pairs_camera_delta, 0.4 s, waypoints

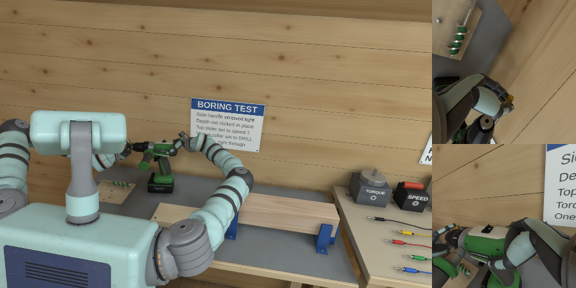R -210 24 1214, -86 46 22, 0 -44 90, 53, tips 14 7 104, 19 73 105, 4 73 106. L -399 -4 1242, 35 -72 60, 2 -64 -77, 8, tips 13 -31 103, 17 -51 104, 3 -52 104. Base. Camera 776, 5 -90 -43

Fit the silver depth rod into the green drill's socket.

R: position x=+0 y=+1 z=+1 rotation rx=+0.0 ry=+0.0 rz=-0.1 grip=-15 thumb thumb_x=+0 thumb_y=+36 thumb_z=-9 index index_x=-1 index_y=-23 index_z=-3 middle middle_x=+0 middle_y=-12 middle_z=-2 | L: position x=+8 y=+0 z=+1 grip=-8 thumb thumb_x=+1 thumb_y=-8 thumb_z=-3 index index_x=+0 index_y=+6 index_z=-2 middle middle_x=+0 middle_y=+2 middle_z=-1 | base forward=+0 left=+0 turn_left=+0.0
